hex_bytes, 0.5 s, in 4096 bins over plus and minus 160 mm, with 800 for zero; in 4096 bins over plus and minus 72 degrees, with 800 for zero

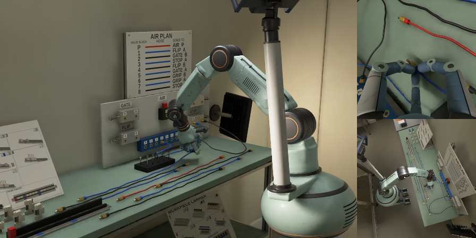R 84 618 2115, 37 85 38, -59 53 -61, 9, tips 0 -12 129, 12 5 132, -12 4 132. Base. Camera 659, 0 21 98, 100 -1 0

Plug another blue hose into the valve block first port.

7D77646CA78974178CFFF8008227EE7E47E17E78197EF7E5800800800
